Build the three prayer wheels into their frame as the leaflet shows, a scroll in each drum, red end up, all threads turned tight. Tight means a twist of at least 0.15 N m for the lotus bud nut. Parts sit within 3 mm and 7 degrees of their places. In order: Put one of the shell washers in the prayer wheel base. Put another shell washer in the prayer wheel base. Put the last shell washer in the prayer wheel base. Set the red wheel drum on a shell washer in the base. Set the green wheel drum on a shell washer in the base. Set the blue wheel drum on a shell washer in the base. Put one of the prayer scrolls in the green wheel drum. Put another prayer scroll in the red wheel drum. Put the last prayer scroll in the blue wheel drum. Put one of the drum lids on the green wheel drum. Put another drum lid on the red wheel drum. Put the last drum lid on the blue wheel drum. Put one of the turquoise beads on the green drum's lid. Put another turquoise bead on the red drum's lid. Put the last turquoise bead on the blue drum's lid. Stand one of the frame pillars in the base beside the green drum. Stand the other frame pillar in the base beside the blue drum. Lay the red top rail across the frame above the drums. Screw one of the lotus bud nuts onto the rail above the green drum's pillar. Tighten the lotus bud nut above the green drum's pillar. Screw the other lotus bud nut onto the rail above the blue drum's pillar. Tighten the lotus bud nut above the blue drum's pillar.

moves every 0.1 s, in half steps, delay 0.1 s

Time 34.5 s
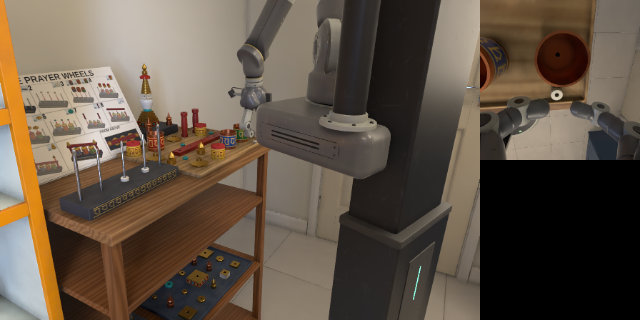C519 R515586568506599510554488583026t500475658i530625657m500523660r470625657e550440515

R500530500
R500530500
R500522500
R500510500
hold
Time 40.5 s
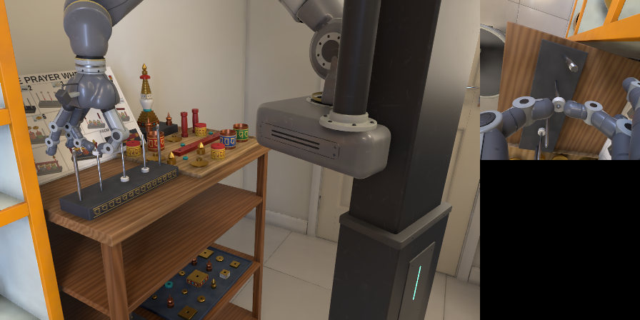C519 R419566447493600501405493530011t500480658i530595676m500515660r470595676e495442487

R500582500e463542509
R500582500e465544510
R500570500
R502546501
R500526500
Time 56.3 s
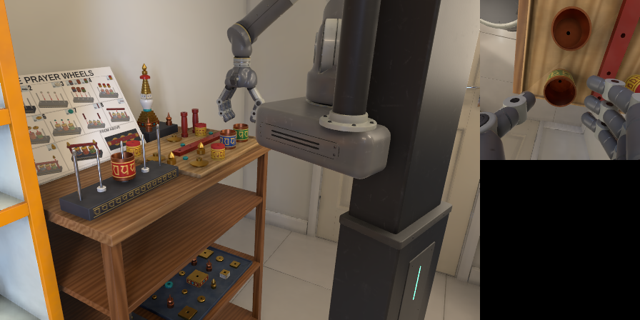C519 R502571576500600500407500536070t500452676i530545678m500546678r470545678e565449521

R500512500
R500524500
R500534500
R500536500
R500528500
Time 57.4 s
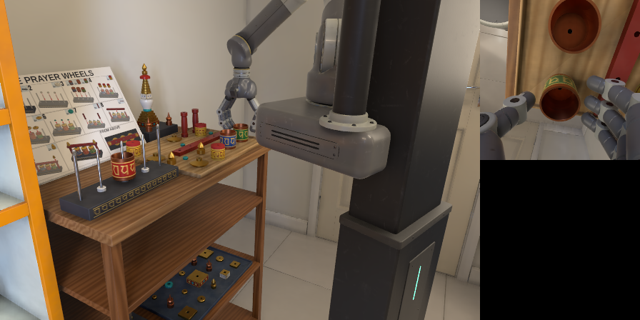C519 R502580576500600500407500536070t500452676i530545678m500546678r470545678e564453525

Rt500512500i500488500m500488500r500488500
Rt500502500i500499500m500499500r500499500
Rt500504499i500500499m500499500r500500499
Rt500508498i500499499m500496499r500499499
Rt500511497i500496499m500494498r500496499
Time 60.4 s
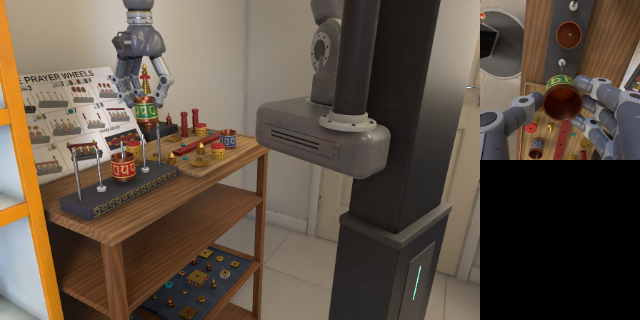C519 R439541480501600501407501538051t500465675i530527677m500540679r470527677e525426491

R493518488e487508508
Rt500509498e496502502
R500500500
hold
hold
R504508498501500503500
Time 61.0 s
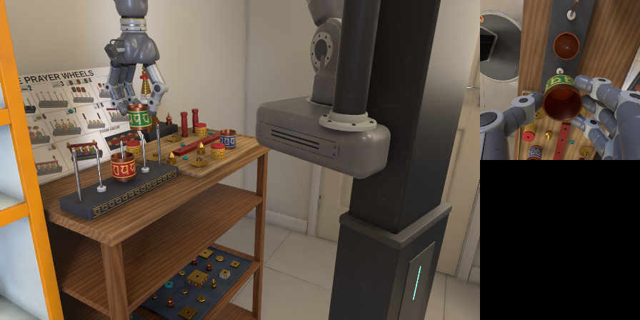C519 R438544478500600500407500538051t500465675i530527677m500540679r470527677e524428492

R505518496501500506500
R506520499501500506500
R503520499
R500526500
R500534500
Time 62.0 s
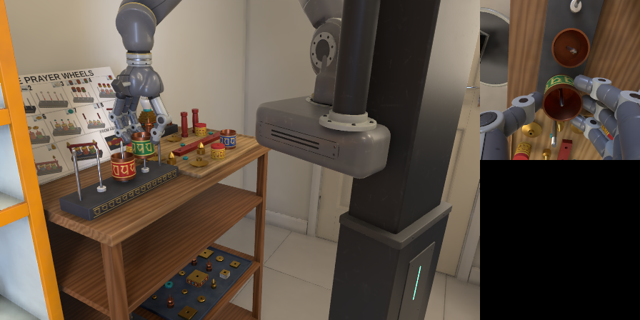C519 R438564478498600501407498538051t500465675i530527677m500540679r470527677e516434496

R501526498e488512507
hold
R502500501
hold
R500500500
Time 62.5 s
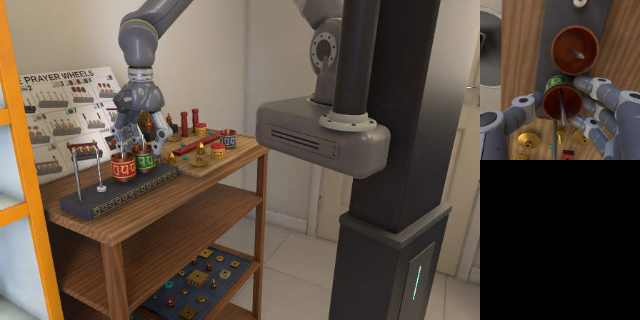C519 R438571478497600501407497538051t500465675i530527677m500540679r470527677e512438498

Rt500506499m500488498
Rt500502500m500496500
R500498500500498500500t500499500i500501500m500501500r500501500
R500498500500496500500t500498500i500502500m500502500r500502500
R500496500500496500500t500497500i500504500m500503500r500504500
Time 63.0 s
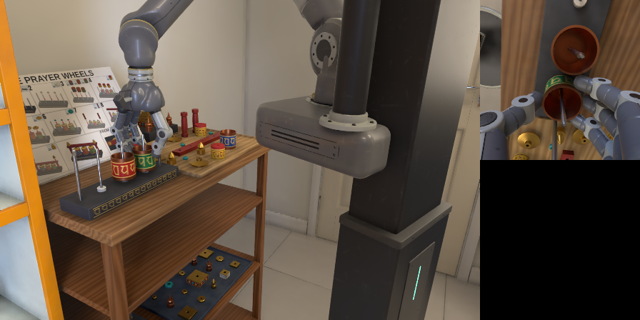C519 R438571478497600501407497537054t500464676i530528677m500541679r470527677e512438498

R500486500t500496500i500505500m500504500r500505500
R502474501t500489500i500515501m500509499r500515501
R507462507t500491500i500514501m500505499r500514501
R514456519t500493500i500511501m500501499r500512501
R530462546m500497500
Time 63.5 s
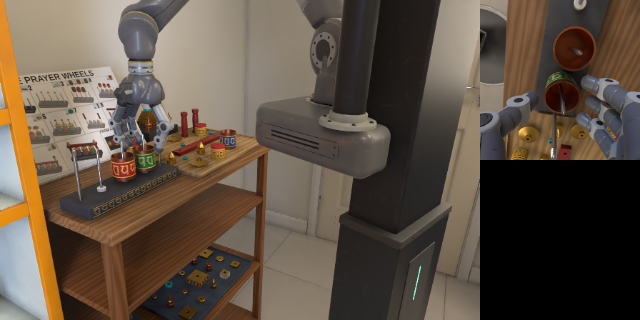C519 R439566478497600501407497535069t500456676i530540678m500548678r470540678e516435497

R548476572t500498500i500502500e561484513
R562492588499500497500e564492523
R568502597i500501500
R569508600
R569512600499500497500
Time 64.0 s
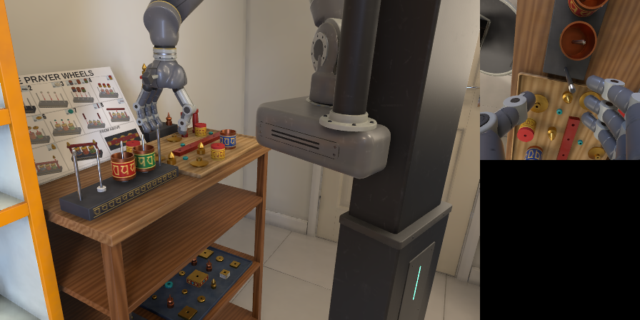C519 R452560498497600501406497535069t500453676i530545678m500545678r470545678e532430500

R569516600e552510527
R569518600499502497500e551514528
R569520600e547516526
R567520599e543518526
R568522597e540520526
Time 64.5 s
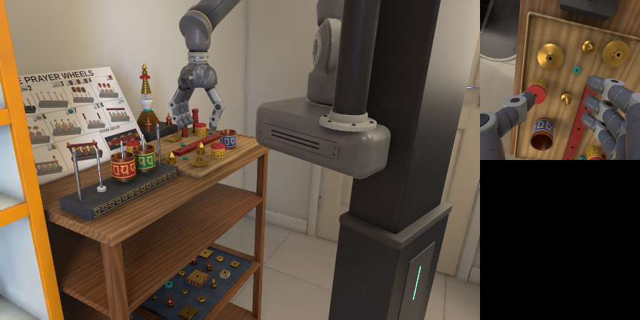C519 R473565528499600500407499536069t500453676i530545678m500545678r470545678e549434509

R566522596501500498500e537524527
R560520584e531524525
R548518572501500498500e525522521
R535512552e516516515
R519508529e509510508
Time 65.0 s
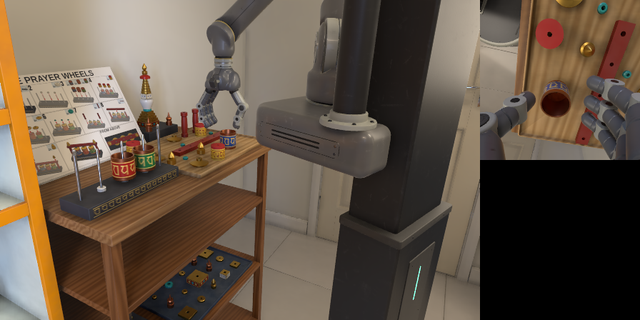C519 R488570550500600499407500536069t500453676i530545678m500545678r470545678e557440515

R508502513
R502500504
hold
hold
R500512500
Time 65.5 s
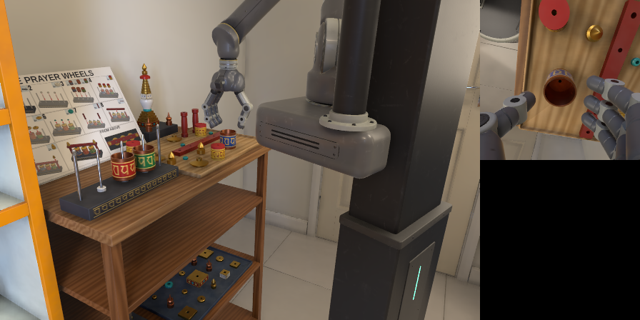C519 R491572554500600500407500536069t500453676i530545678m500545678r470545678e558441516

R500524500
R500532500
R498536499
R500528500
R500516500
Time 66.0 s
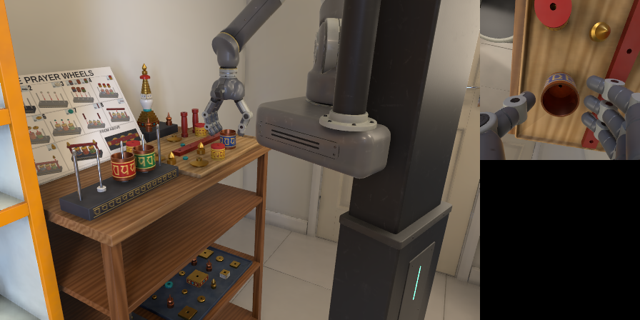C519 R491579554500600500407500536069t500453676i530545678m500545678r470545678e557444519

R500506500
R501502498
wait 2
Rt500504500i500496500m500496500r500496500
Rt500512500i500488500m500488500r500488500
Rt500512500i500488500m500488500r500488500
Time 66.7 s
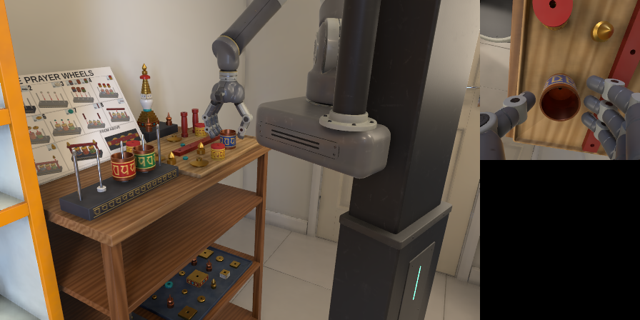C519 R491581554500600500407500536066t500454676i530544678m500544678r470544678e556445520

Rt500501500i500499500m500499500r500499500
Rt500503499i500499499m500498499r500499499
Rt500507498i500498499m500496498r500498499
R500498500t500513497i500493499m500492498r500493499
R500488500m500493499
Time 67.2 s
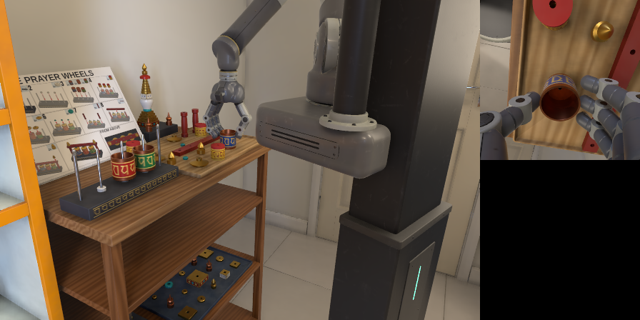C519 R491581554500600500407500536051t500462675i530535677m500537678r470535677e556445520

R498472496m500491499r500495500
R494450480t500509499i500497500m500488499
R488434456i500497500m500487498r500497500e507456459
R478430424m500486498e503448447
R470436399498502499500t500509498i500497499m500485497r500498499e493444438
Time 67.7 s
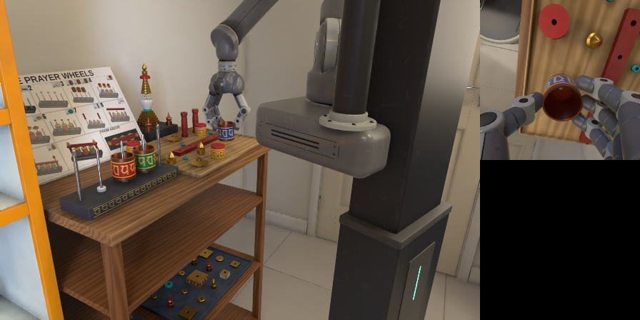C519 R489568548500600501407500536050t500466675i530529677m500539679r470529677e558435510

R463444388e484448437
R458452384e481454442
R456460385m500486497e476462446
R448464385t500508498e472468451
R441466385i500500501r500500501e468476458
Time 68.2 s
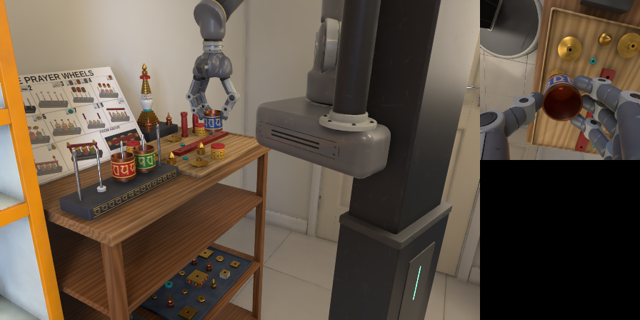C519 R478555517500600501407500537050t500466675i530527676m500539679r470527676e551423493

R437468387e463482466
R432472391e459490475
R427474393m500487498e452498483
R422478396499502502500t500507499i500501500m500489498e444504490
R420480400t500506499r500501500e438510496
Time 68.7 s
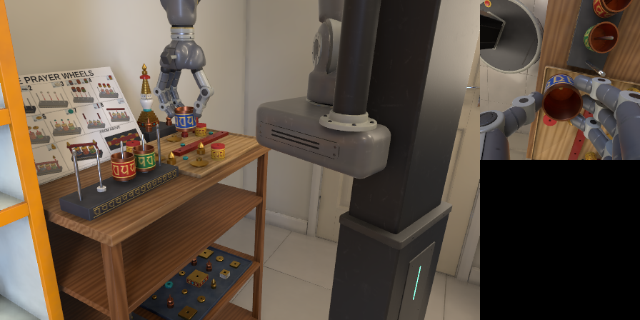C519 R460547486501600500407500537050t500466675i530527677m500539679r470527677e538420486

R413480403
R409482409t500506499i500501500
R405486412t500505499m500488498r500501500
R405490414e411534497
R412496423499500502500t500506499e415538495
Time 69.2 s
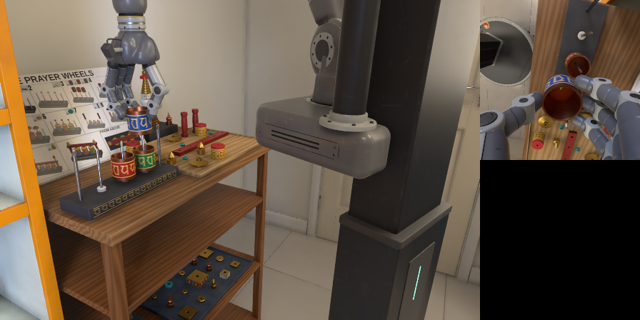C519 R435542460501600500407501537050t500465676i530529677m500538679r470528677e515427485

R423500435e425536487
R446506458
R469508478
R488506490
hold
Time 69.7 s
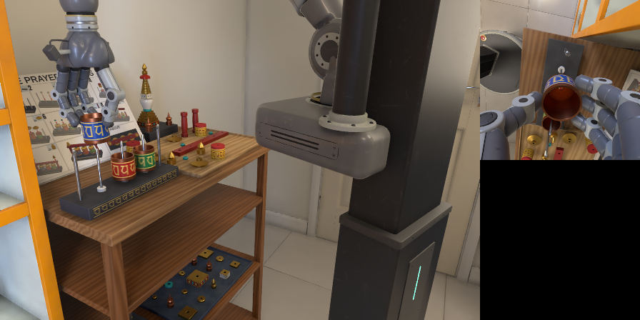C519 R420544447501600500407501538050t500465676i530529677m500538679r470529677e502434482

hold
hold
hold
R503508502501500503500
R504518501499500504500
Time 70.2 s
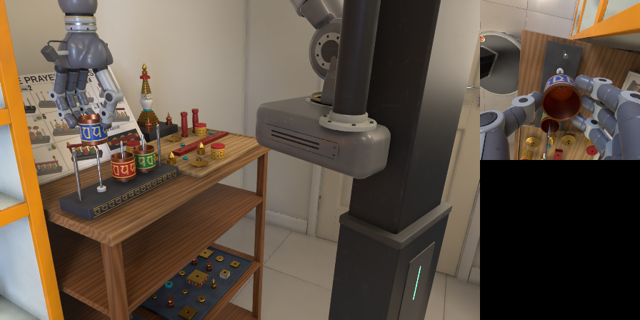C519 R419544447500600500407500538050t500465676i530529677m500538679r470529677e503434482

R506522499
R503522499
R500526500
R500534500
R500556500
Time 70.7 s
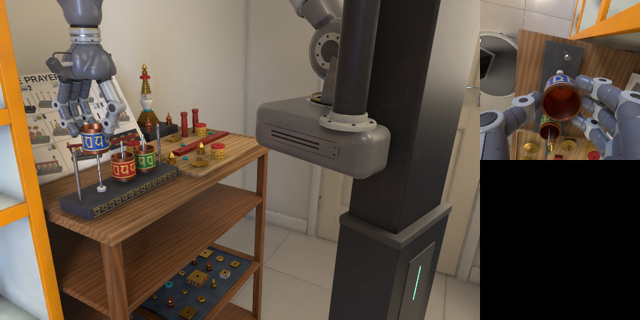C519 R420550447498600500407499538050t500464676i530529677m500538679r470529677e501435483

R500574500e468532513
R501574498e468534513
R502562501e474528507
R502542501501500503500e483518503
R500524500e491510503
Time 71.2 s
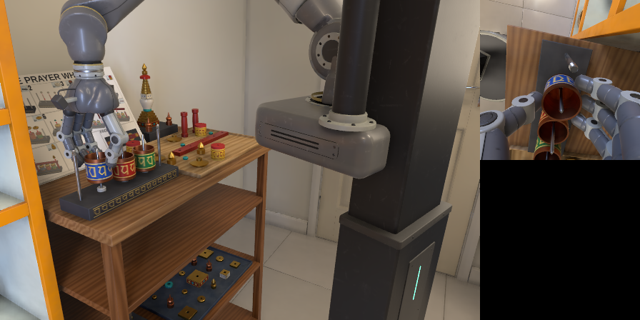C519 R420569447499600500407499538050t500464676i530529677m500538679r470529677e493444486

R500510500
hold
hold
hold
hold
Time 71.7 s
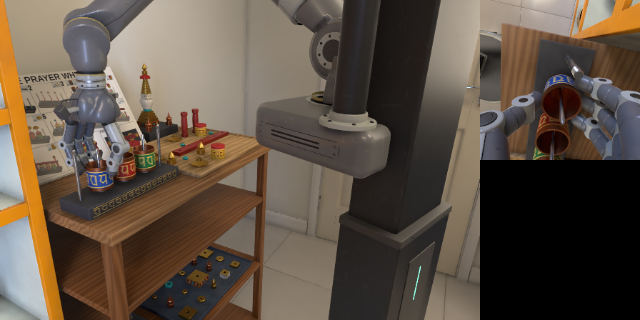C519 R420571447498600500407498538050t500464676i530529677m500538679r470529677e492444486

Rt500503499m500494499
R500498500500498500500t500501500m500499500
R500498500500496500500t500498500i500502500m500502500r500502500
R502496501500496500500t500497500i500503500m500503500r500503500
R502482501t500496500i500505500m500504500r500505500
R502464501t500492500i500511500m500507499r500511500
R509438508500502500500t500490500i500513501m500507500r500514501
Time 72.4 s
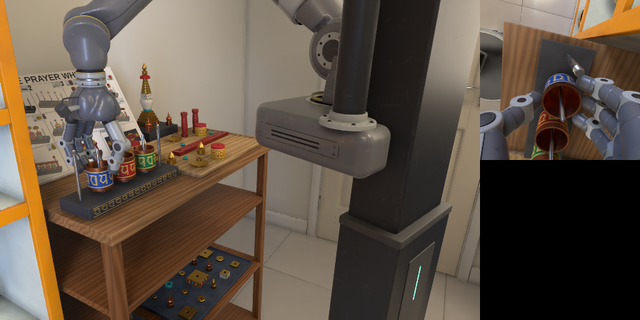C519 R420568447498600500407498535057t500461676i530532677m500542679r470532677e494442486

R515420517t500492500i500511501m500503500
R515432517500504500500m500500499
R512456515i500503500m500499499
R505482508
R501496503
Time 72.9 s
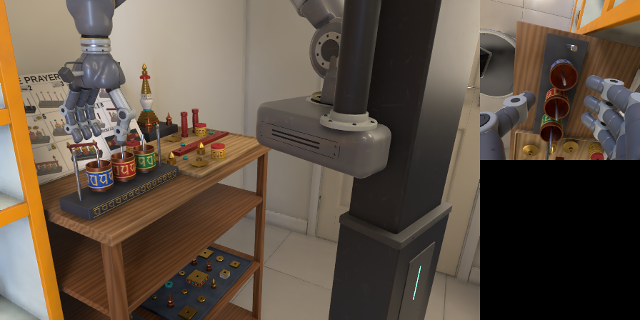C519 R423553451497600500407497538069t500453676i530545678m500545678r470545678e504434485

hold
hold
Ri500501500r500501500
Rt500493502i500511501m500507502r500512501
Rt500480504i500534501m500521503r500534500
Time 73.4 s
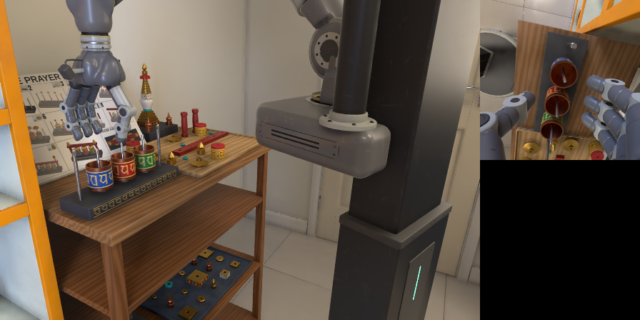C519 R423552451498600500407498538072t500451676i530548679m500547678r470547679e504434485

Rt500464502i500564488m500533502r500564488
Rt500462498i500558485m500532499r500558485
Rt500475497i500539484m500526497r500540483
Ri500520487r500520487
Rt500492497r500508494
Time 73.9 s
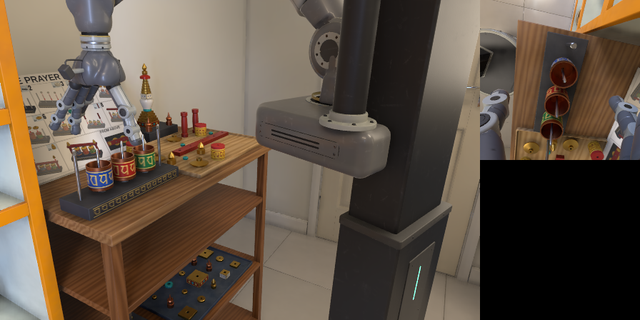C519 R423552451497600500407498538152t500412678i530618663m500589679r470617664e504434485

Rt500495498r500509492
R502500501t500501499i500505495m500496500r500505495
R508500510t500511500m500488500
R517500521t500512500i500503497r500501499e517498514
R535500542t500511499m500490499
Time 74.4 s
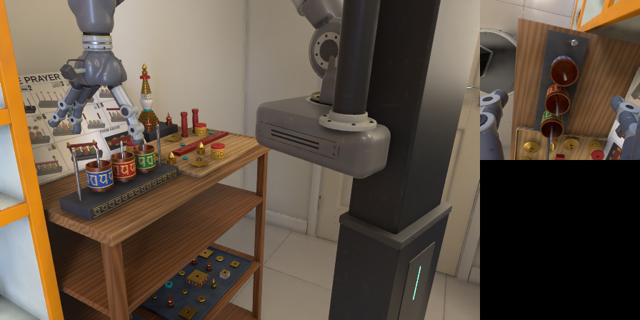C519 R424553452497600500407498538143t500415677i530621661m500582679r470624657e504434485

R549502561t500508499m500490499
R562504577t500507500m500489500
R573508586t500506500m500488500e568478523
R576510592t500506500m500488500e571482523
R576510592501500498500t500507500m500488500e569484519
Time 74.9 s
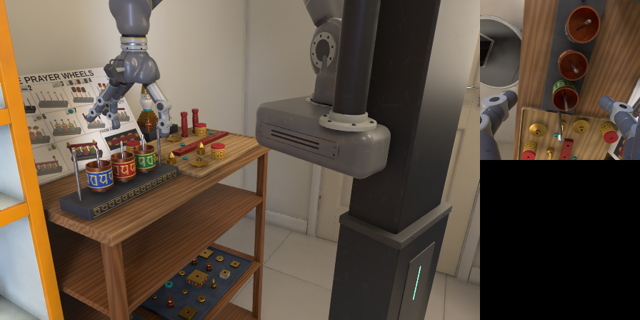C519 R442554474497600500407497537113t500428676i530621661m500564678r470625657e523428492

R574512591503498499500t500507500m500488500e566488517
R574516591t500508500m500488500
R574520591t500509500m500488498
R572522590t500509500m500488492
R572526590500500500500t500509500m500488487
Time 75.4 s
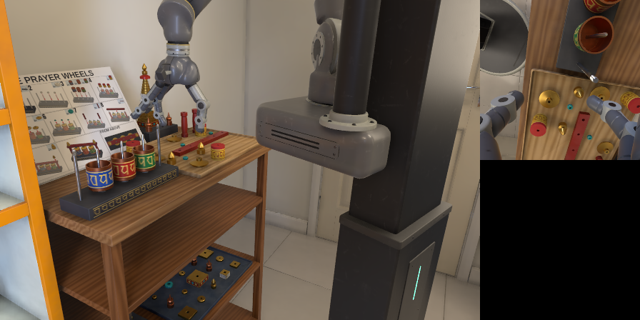C519 R463559500496600501407496536083t500438676i530621661m500545675r470625657e540426496

R572530588t500510500m500489485e550512526
R570540586t500510500m500496493e543518533
R565548580503500499500t500509498m500497495e532522535
R551556564t500511490
R537558546t500512486
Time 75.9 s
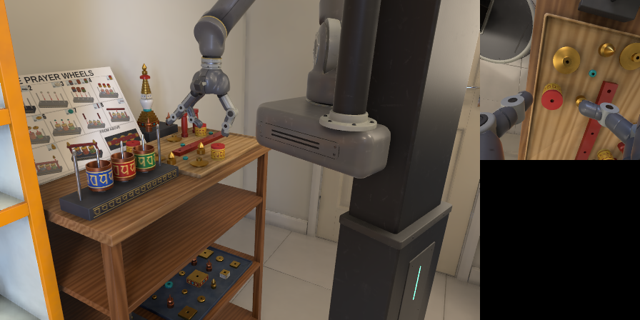C519 R480569521496600501407496536061t500451675i530621661m500534662r470625657e550430503

R520546525t500512484
R506532509t500507496m500497499r500499501
Rt500498501m500500499r500501500
R500504500t500499498
Rt500501495
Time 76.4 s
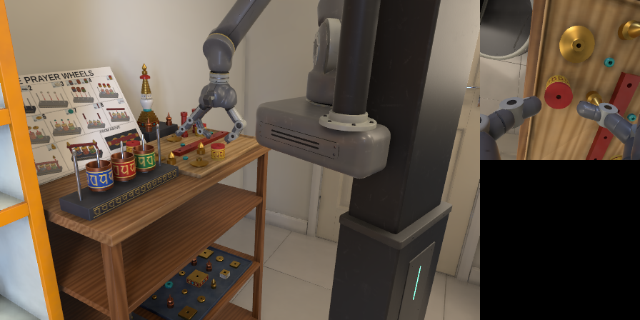C519 R483579526496600501407496536047t500462663i530621661m500533660r470626656e549435510

Rt500501500m500497499r500498501
R498502499t500499501m500501500r500500499
R498512499t500500501m500499500r500501499
R500524500t500501497i500505496m500502500r500505496
R500526500
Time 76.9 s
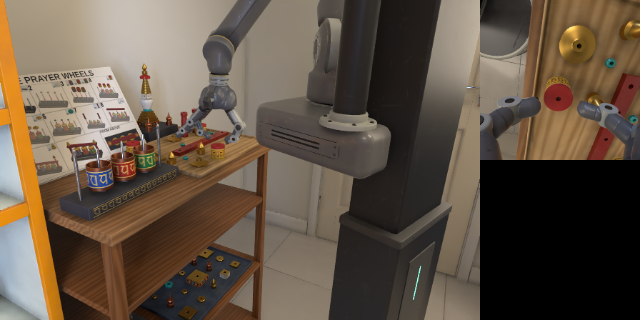C519 R483581525496600502407496536046t500463660i530621660m500533660r470622660e548436511

R500518500m500501500r500503497
R501508498i500501499
R501502498
hold
hold
R500500500t500503500m500496500
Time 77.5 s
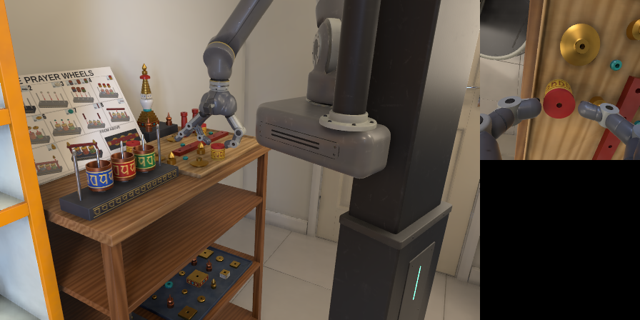C519 R483584525496600502407496536046t500464658i530625657m500534660r470625657e546438512

Rt500504500
Rm500496500
Rt500506500m500496500
Rt500505500m500496501
Rm500496501
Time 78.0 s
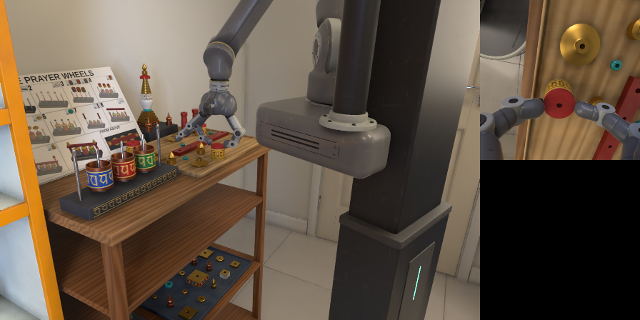C519 R483584525496600502407496536036t500469658i530625657m500528660r470625657e546438512

Rt500499500m500499500
Rt500501499i500497502m500496498r500497503
R500500500t500502498i500494505m500495497r500493506
R500488500t500503499i500493506m500495498
R498472499t500504499i500492506m500494498r500493505
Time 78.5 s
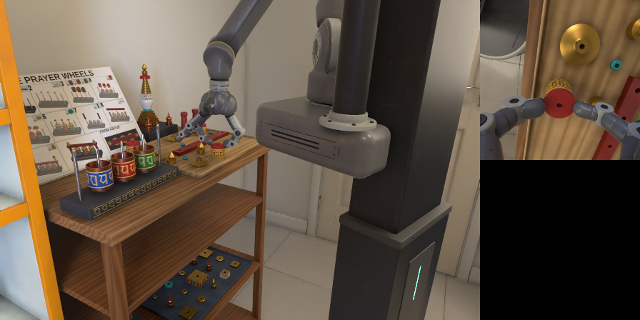C519 R483583525496600502407496536035t500469658i530620661m500528660r470619662e547437511

R496442495i500492506r500492506
R487416487t500505498i500492506m500493498r500492506e530462458
R467404466t500506498i500492505m500492497r500492505
R447404446i500492505r500492505
R429414430i500492505m500491497r500492505
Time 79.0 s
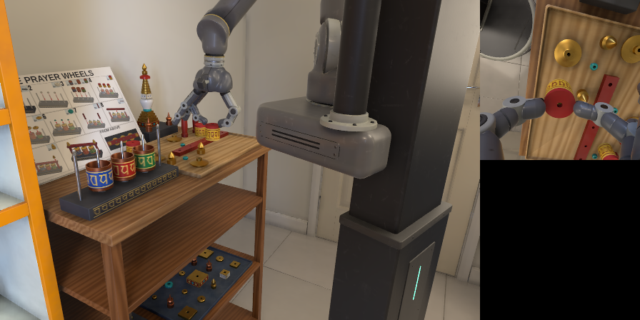C519 R477561518496600502407496536035t500469658i530607670m500528660r470608669e551426499

R420424421i500492505r500492505
R416436416497502501500i500492504r500492504e464486472
R412446412e457494482
R410458408e446500488
R410470408500500500500i500497501m500491496r500496502e438508493
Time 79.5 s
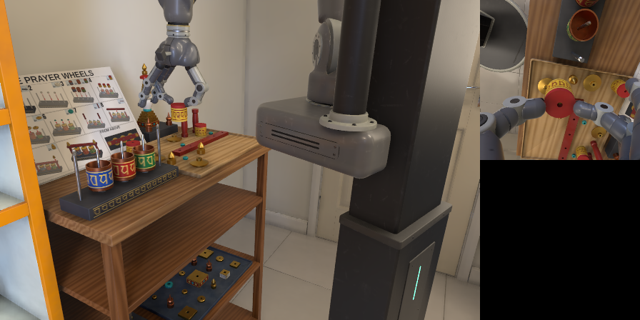C519 R453544495496600502407496537035t500469658i530597675m500528660r470598675e539422490

R417490415
R429506430
R454520453
R478526479499500502500
R494516494
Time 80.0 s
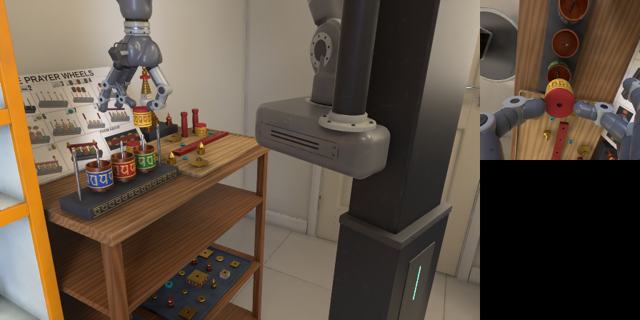C519 R437547478497600502407496537035t500469658i530595676m500528660r470595677e524427490

hold
hold
hold
R502512501
R503524499498500499500
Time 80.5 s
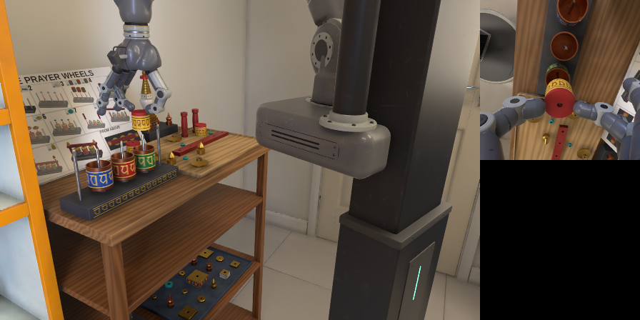C519 R437548478496600502407496537035t500469658i530595676m500528660r470595677e523427491

R501526498
R500524500
R502534501
R503548499e479522522
R500564500e470530524
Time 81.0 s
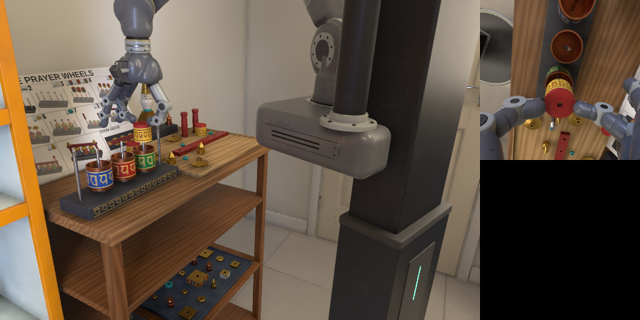C519 R438558478497600501407497537035t500470658i530595676m500528660r470595677e519432495

R500570500
R499552497
R500528500
R502512501
hold
